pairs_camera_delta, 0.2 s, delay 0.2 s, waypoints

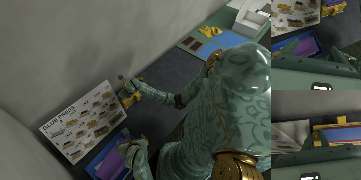R -93 33 1077, -41 29 87, 58 -65 49, 27. L -24 240 794, -14 -2 99, 97 -20 13, 110. Base. Camera 992, 0 -60 -80

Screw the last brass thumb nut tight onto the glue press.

R: position x=+0 y=+1 z=-1 rotation rx=+0.0 ry=+0.1 rz=+0.1 grip=+19 | L: position x=+1 y=+0 z=-1 | base forward=+0 left=+0 turn_left=+0.0
